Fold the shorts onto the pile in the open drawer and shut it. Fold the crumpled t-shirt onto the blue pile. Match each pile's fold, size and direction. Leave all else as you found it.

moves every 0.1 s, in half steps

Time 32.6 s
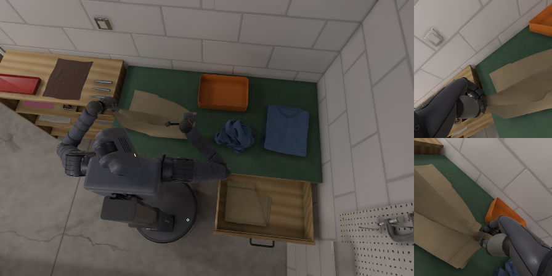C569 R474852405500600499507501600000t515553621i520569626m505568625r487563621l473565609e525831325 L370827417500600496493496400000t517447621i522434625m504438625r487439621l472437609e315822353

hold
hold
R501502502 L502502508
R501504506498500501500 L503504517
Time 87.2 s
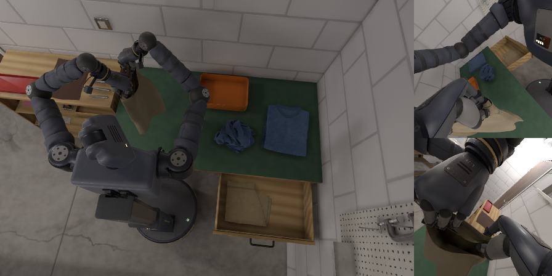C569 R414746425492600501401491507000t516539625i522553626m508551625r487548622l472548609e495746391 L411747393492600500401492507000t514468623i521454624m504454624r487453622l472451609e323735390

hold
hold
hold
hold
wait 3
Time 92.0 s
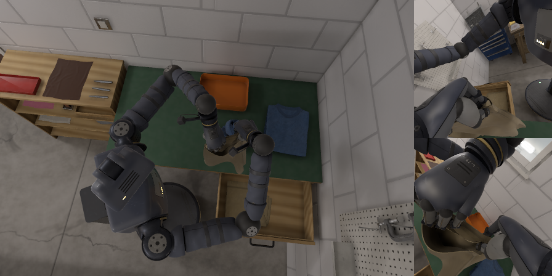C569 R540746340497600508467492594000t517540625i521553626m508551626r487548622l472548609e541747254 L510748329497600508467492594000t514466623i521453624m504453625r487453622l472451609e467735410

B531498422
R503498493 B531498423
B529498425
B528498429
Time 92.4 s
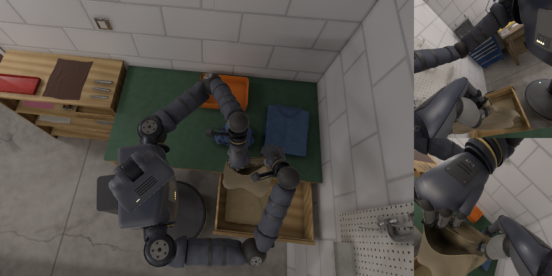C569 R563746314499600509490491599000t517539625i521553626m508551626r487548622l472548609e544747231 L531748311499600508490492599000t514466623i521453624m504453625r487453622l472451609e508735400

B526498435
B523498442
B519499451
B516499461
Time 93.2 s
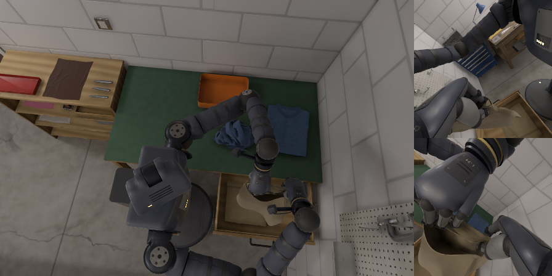C569 R579746286501600509512491599000t517539625i521553626m508551626r487548622l472548609e541747207 L547748290501600508512492599000t514466623i521453624m504453625r487453622l472451609e548735379

hold
hold
hold
hold
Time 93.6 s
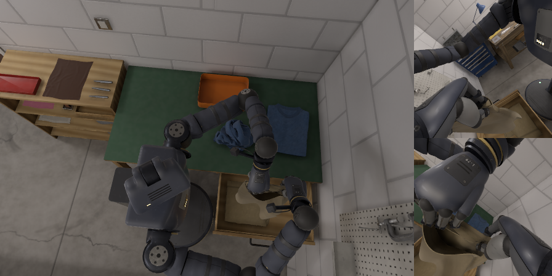C569 R578746287501600509511491599000t517539625i521553626m508551626r487548622l472548609e541747207 L546747291501600508512492599000t514466623i521453624m504453625r487453622l472451609e547735379

R502500499 B500500500
hold
R498502501 L497502502
R497510499e500512500 L498512501e500512500
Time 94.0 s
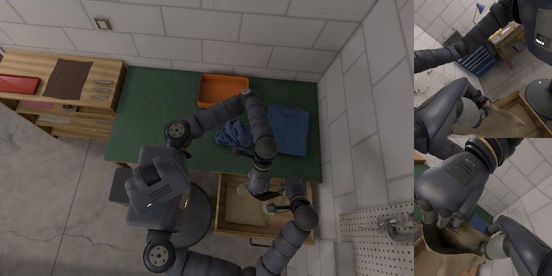C569 R578746287501600509511491599000t517539625i521553626m508551626r487548622l472548609e541747207 L546748291501600508512492599000t514466623i521453624m504453625r487453622l472451609e547735380

R499522498e500524500 L500524500e500524500
R502534499e500532500 L499532498e500534500
R503542498e500540500 L501540497e500540500
R502548499e499546498 L500550500e500546500
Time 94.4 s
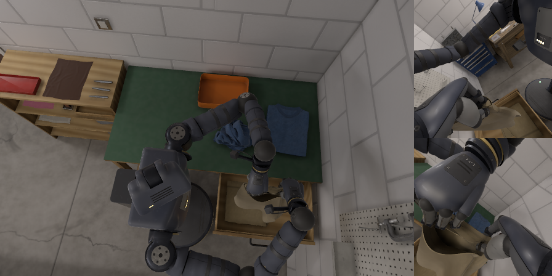C569 R578754287501600509511491599000t517539625i521553626m508551626r487548622l472548609e541754207 L546755291501600508511492599000t514466623i521453624m504453625r487453622l472451609e547743380

R498542501e499542498 L498544501e499544503
R498540501e500540500 L497540502e498540501
R497542499e500544500 L497542499e500542500
R499542498e500544500 L497544499e500544500
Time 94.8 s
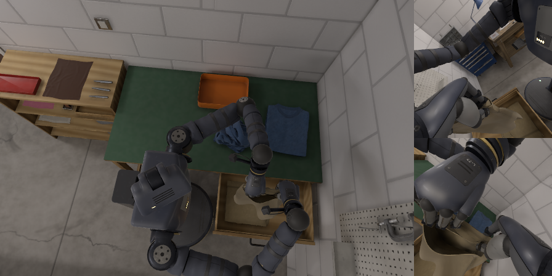C569 R578765287501600509511491599000t517539625i521553626m508551626r487548622l472548609e541764207 L546767291501600508511492599000t514466623i521453624m504453625r487453622l472451609e547752380

R502540499e500540500 L500542500e500542500
R502536499e501538502 L500538500e500540500
R500536500e501538502 L498538501e500540500
R498538501e500540500 L497540499e500542500
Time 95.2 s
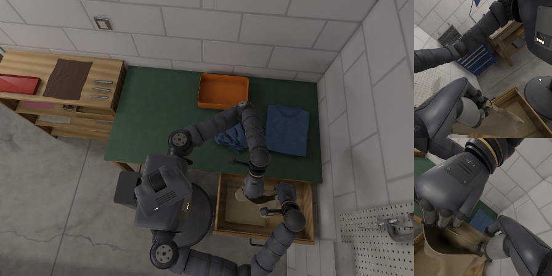C569 R578774287501600509511491599000t517539625i521553626m508551626r487548622l472548609e541773207 L546776291501600508511492599000t514466623i521453624m504453625r487453622l472451609e547762380

R498542501e500544500 L497544499e500544500
R500542500e500544500 L498542501e500544500
R500542500e500542500 L498542501e500544500
R500540500e500542500 L500542500e500542500
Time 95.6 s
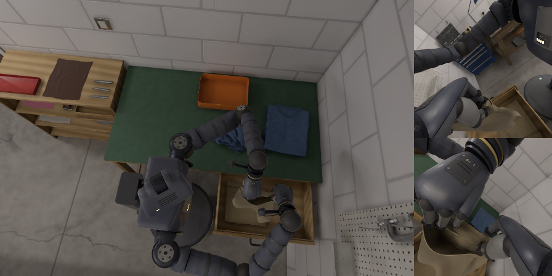C569 R578783287501600509511491599000t517539625i521553626m508551626r487548622l472548609e541783207 L546784291501600508511492599000t514466623i521453624m504453625r487453622l472451609e547772380

R499544498e500544500 L497544499e500544500
R499542498e500542500 L497542499e500542500
R500538500e500538500 L498540501e500540500
R500532500e501534502 L500534500e500536500
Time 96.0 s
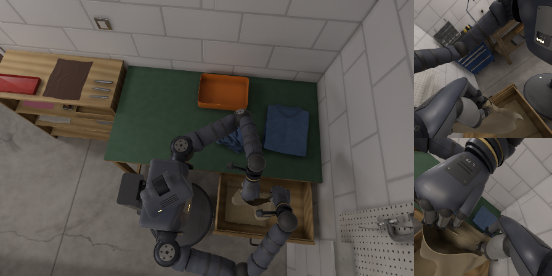C569 R578794287501600509511491599000t517539625i521553626m508551626r487548622l472548609e541792207 L546795291501600508511492599000t514466623i521453624m504453625r487453622l472451609e547781380

R500524500e502530503 L498526501e501530497
R500512500 L497514499e501518497
hold
hold
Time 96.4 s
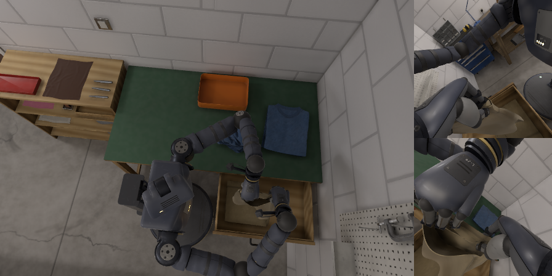C569 R578796287501600509511491599000t517539625i521553626m508551626r487548622l472548609e541797207 L546797291501600508511492599000t514466623i521453624m504453625r487453622l472451609e547785379

hold
hold
hold
hold
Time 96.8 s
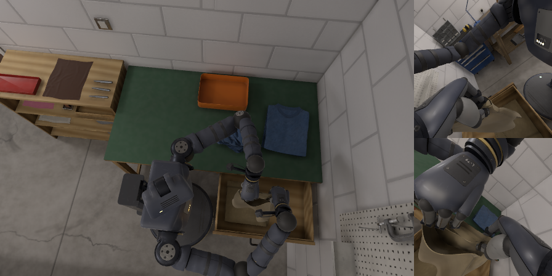C569 R578796287501600509511491599000t517539625i521553626m508551626r487548622l472548609e541797207 L546797291501600508512492599000t514466623i521453624m504453625r487453622l472451609e547785379

hold
hold
hold
hold
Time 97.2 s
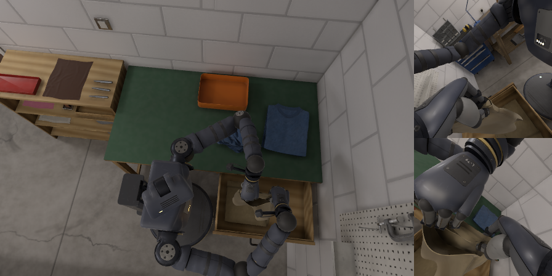C569 R578796287501600509511491599000t517539625i521553626m508551626r487548622l472548609e541797207 L546797291501600508512492599000t514466623i521453624m504453625r487453622l472451609e547785379

hold
hold
hold
hold
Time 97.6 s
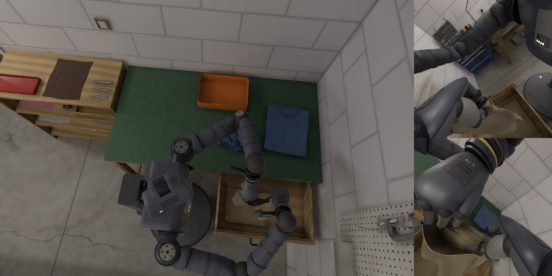C569 R578796287501600509511491599000t517539625i521553626m508551626r487548622l472548609e541797207 L546797291501600508512492599000t514466623i521453624m504453625r487453622l472451609e547785379

hold
hold
hold
hold
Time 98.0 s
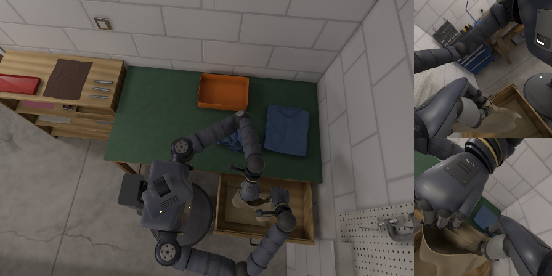C569 R578796287501600509511491599000t517539625i521553626m508551626r487548622l472548609e541797207 L546797291501600508512492599000t514466623i521453624m504453625r487453622l472451609e547785379

hold
hold
hold
hold
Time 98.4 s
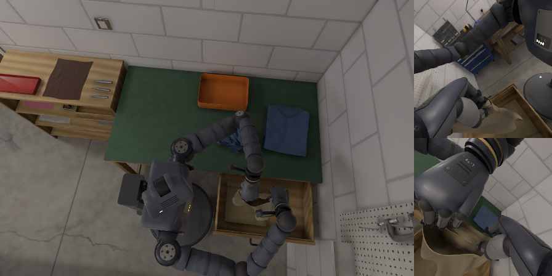C569 R578796287501600509511491599000t517539625i521553626m508551626r487548622l472548609e541797207 L546797291501600508512492599000t514466623i521453624m504453625r487453622l472451609e547785379

hold
hold
hold
hold
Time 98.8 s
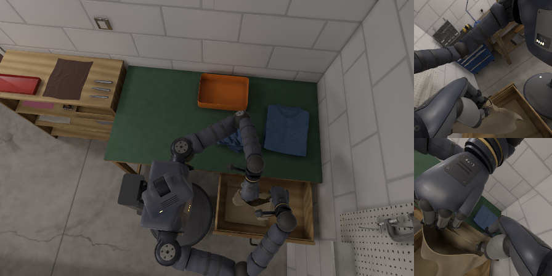C569 R578796287501600509511491599000t517539625i521553626m508551626r487548622l472548609e541797207 L546797291501600508511492599000t514466623i521453624m504453625r487453622l472451609e547785379

hold
hold
hold
hold
hold
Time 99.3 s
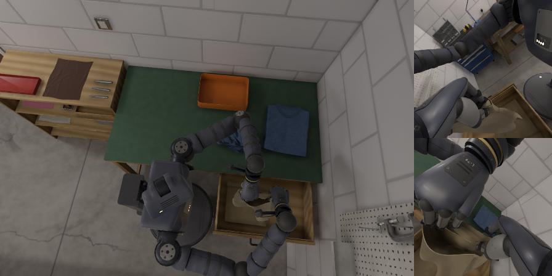C569 R578796287501600509511491599000t517539625i521553626m508551626r487548622l472548609e541797207 L546797291501600508511492599000t514466623i521453624m504453625r487453622l472451609e547785379

hold
hold
hold
hold
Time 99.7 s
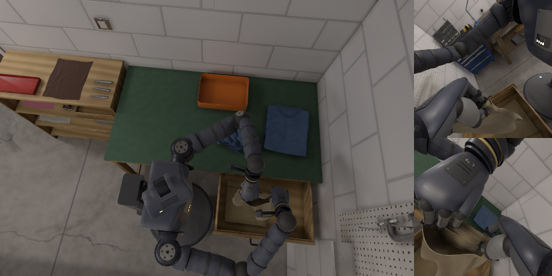C569 R578796287501600509511491599000t517539625i521553626m508551626r487548622l472548609e541797207 L546797291501600508511492599000t514466623i521453624m504453625r487453622l472451609e547785379

hold
hold
hold
hold
hold
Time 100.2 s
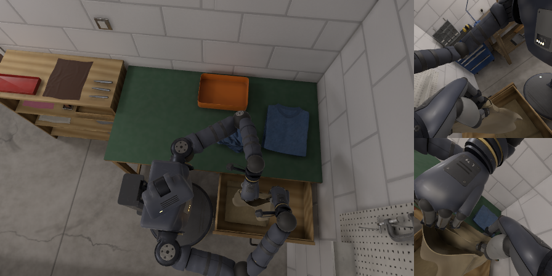C569 R578796287501600509511491599000t517539625i521553626m508551626r487548622l472548609e541797207 L546797291501600508511492599000t514466623i521453624m504453625r487453622l472451609e547785379

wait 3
R499500505500498500500 L499502505500498500500
R498504513 L499504510500496500500
R498506520500496500500 L498506515500494500500
R498508527500492500500 L495508519500494500500
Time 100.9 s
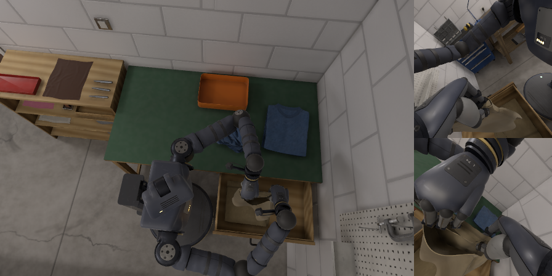C569 R578797290501600509509491599000t517539625i521553626m508551626r487548622l472548609e542797209 L546798293501600508509492599000t514466623i521453624m504453625r487453622l472451609e546786382

R497510534500490500500 L496510524500492500500
R497510537500490500500 L498512527500490500500
R498510539500490500500 L496512528500490500500
R498510539500490500500 L496512528500490500500
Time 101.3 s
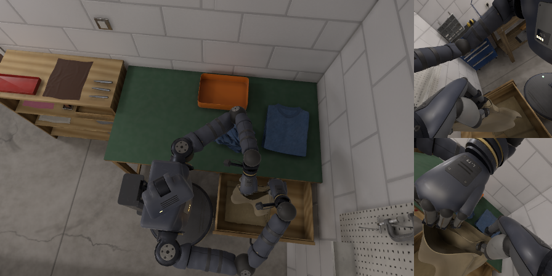C569 R577800298500600509501491600000t517539625i521553626m508551626r487548622l472548609e543797216 L545801298500600508502492600000t514466623i521453624m504453625r487453622l472451609e542788388

R497510537500490500500 L496512528500490500500
R495512538500490500500 L496510528502490499500
R498512539500490500500 L497510525502490499500
R498510539500490500500 L497512525501490502500
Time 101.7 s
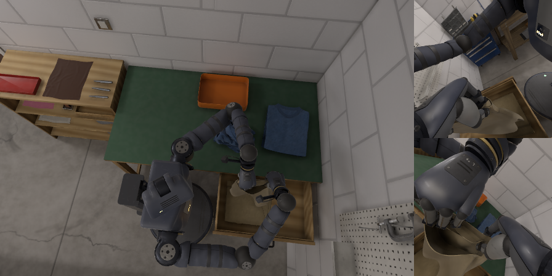C569 R577803306499600509494491599000t516540625i521553626m508551626r487548622l472548609e544798223 L545804304500600509494491599000t514466623i521453624m504453625r487453622l472451609e537789394

R497510537499490498500e502484522 L498512527501490502500
R495510538499490498500e500478516 L496512528500490500500
R497510537502492499500e501480518 L495512526500490500500
R497510537502490499500e502478522 L495512526500490500500
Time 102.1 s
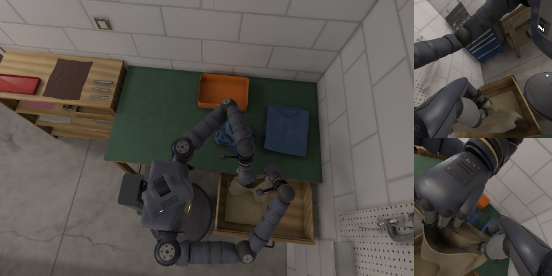C569 R576805314499600508487492599000t517540625i521553626m508551626r487548622l472548609e544794228 L544806310499600508488491599000t514466623i521453624m504453625r487453622l472451609e532791401

R497508534500490500500e501474521 L498510524500490500500
R499508529500492500500e499474517 L496508521500492500500
R499506522e499486514 L498506515500494500500
R498502513500498500500e499492510 L498504508
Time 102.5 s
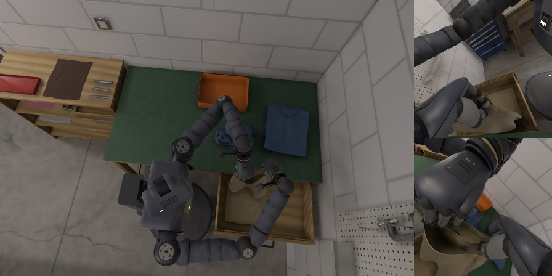C569 R575808322499600508481492598000t517540625i521553626m508551626r487548622l472548609e544789233 L544809315498600508480492598000t514466623i521453624m504453625r487453622l472451609e526792405

R499500505e499492503 L498502504500498500500
hold
hold
hold
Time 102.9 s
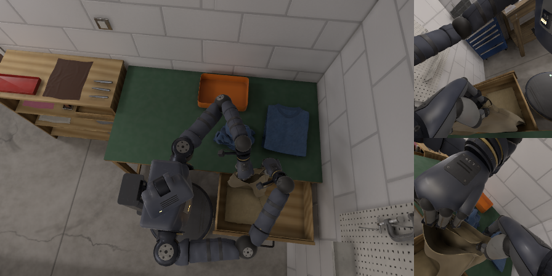C569 R575808322498600508480492598000t517540625i521553626m508551626r487548622l472548609e544788233 L544809316498600508480492598000t514466623i521453624m504453625r487453622l472451609e525791406

R501502497 L498502497
R500506493e500500493 L498508492
R498512489e501498486 L498514489
R499514487e500496481 L497516488
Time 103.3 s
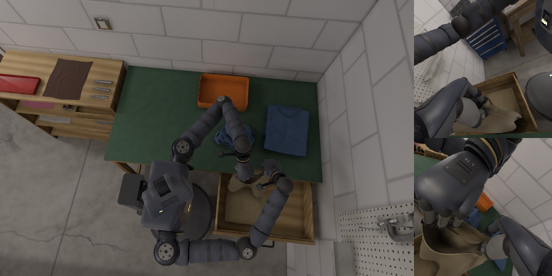C569 R575809322498600508480492598000t517540625i521553626m508551626r487548622l472548609e544789231 L544810315498600508480492598000t514466623i521453624m504453625r487453622l472451609e526793405

R501518483e500496472 L497520483502502499500e509500495
R499522479e500502472 L496524481
R498524478500502500500 L495524480500502500500
R497522476 L495524480
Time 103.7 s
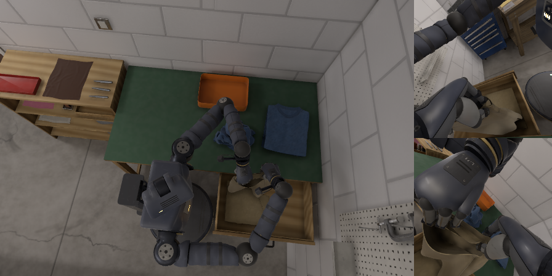C569 R575814317499600508480492598000t517540625i521553626m508551626r487548622l472548609e544789225 L543816311499600509481491598000t514466623i521453624m504453625r487453622l472451609e528794404

R499520475500504500500 L497520479500502500500
R498518473500504500500 L496518477500504500500
R497516472500504500500 L494516475500504500500
R499514471500504500500 L494516475500504500500
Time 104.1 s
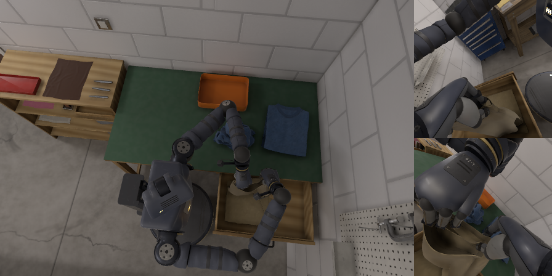C569 R574819312499600508483491598000t517540625i521553626m508551626r487548622l472548609e544793219 L543820306499600509483491598000t514466623i521453624m504453625r487453622l472451609e532796400

R499514471500504500500 L496514474500504500500
R499512471500506500500 L496512474500504500500
R499512471 L494512475500504500500
R498512469500504500500 L494512475500504500500
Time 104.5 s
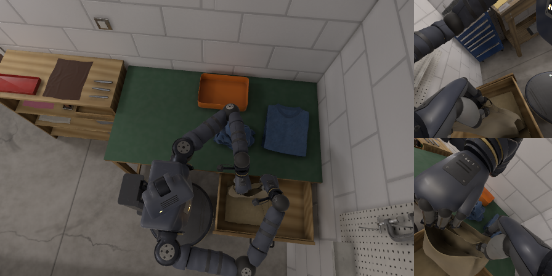C569 R574822305499600509486491599000t517540625i521553626m508551626r487548622l472548609e542795212 L542823301499600509486491599000t514466623i521453624m504453625r487453622l472451609e536798396

R498510469500504500500 L496512474498504501500
R498510469500506500500 L496510474498506501500
R498510469 L494510475
R498510469498504501500 L494512475500504500500
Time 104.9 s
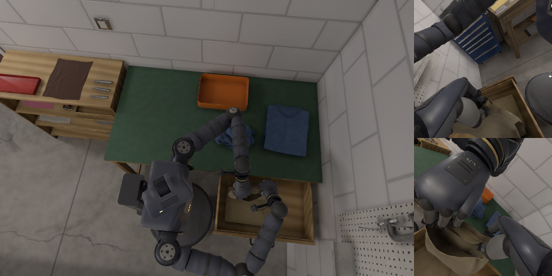C569 R574824299500600509490491599000t517540625i521553626m508551626r487548622l472548609e540798205 L542825296499600508490492599000t514466623i521453624m504453625r487453622l472451609e539799391

R499510471498504501500 L494512475500504500500
R499510471500504500500 L496512477500504500500
R499510471500506500500 L496512477500506500500
R498510469500506500500 L494510475500506500500
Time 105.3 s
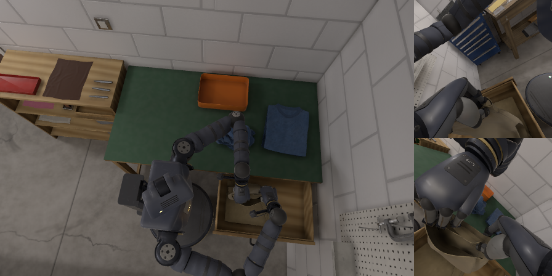C569 R573826292500600509493491599000t517540625i521553626m508551626r487548622l472548609e538800199 L541828290500600508494492599000t514466623i521453624m504453625r487453622l472451609e543801386

R498512469500506500500 L494510475500506500500
R499510471500506500500 L494512475500506500500
R499510471500506500500 L496512477500504500500
R499510471500506500500 L496512477500506500500
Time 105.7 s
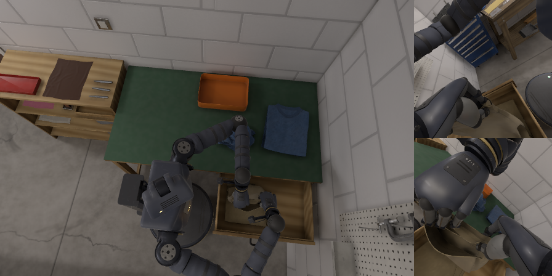C569 R573829286500600509498491600000t517540625i521553626m508551626r487548622l472548609e535802193 L540830285500600509498491600000t514466623i521453624m504453625r487453622l472451609e546803381

R497510472500506500500 L496512477500506500500
R498510469500506500500 L494512475500506500500
R498510469500506500500 L494512475500506500500
R498510469500506500500 L496512477500506500500
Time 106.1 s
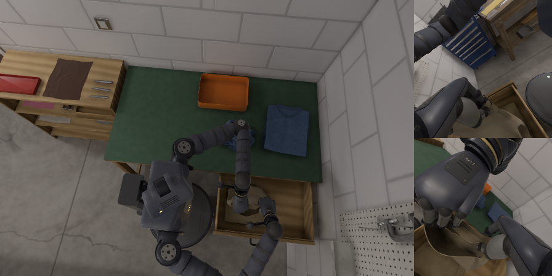C569 R572832279500600509502491600000t516540625i521553626m508551626r487548622l472548609e531804187 L540833280501600509502491600000t514466623i521453624m504453625r487453622l472451609e548804376

R497510472500506500500 L494512478500506500500
R497508472500506500500 L494512478500506500500
R498508469500506500500 L496510477500506500500
R498508469500506500500 L496510477500506500500
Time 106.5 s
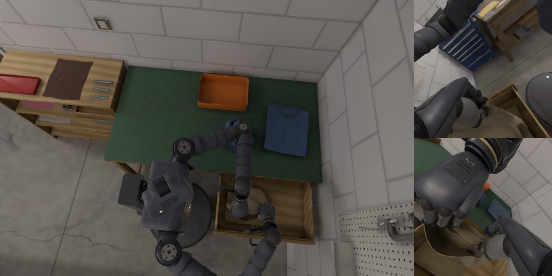C569 R571834273501600509506491599000t517540625i521553626m508551626r487548622l472548609e527805181 L539835275501600509507491599000t514466623i521453624m504453625r487453622l472451609e550806371

R498508473500506500500 L495510480e506502483
R497508476498506501500 L497510483500504500500e505498485
R499506482 L497506488
R500502488500502500500 L498504492500502500500
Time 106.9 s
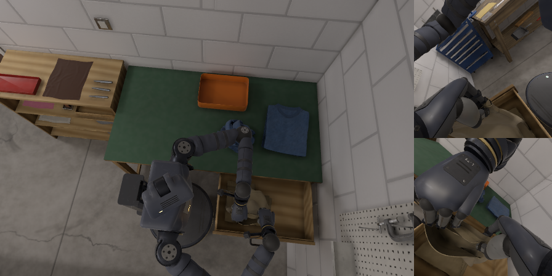C569 R571836268501600509510491599000t517540625i521553626m508551626r487548622l472548609e524806178 L539837271501600509510491599000t514466623i521453624m504453625r487453622l472451609e551806367

L498502497
R501500497
hold
R500498500
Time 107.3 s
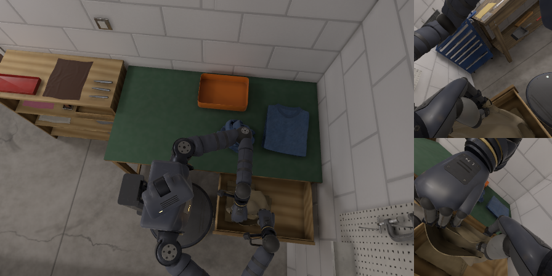C569 R571836267501600509510491599000t517540625i521553626m508551626r487548622l472548609e524806177 L539838271501600509510491599000t514466623i521453624m504453625r487453622l472451609e551806367

hold
L497500499
hold
hold
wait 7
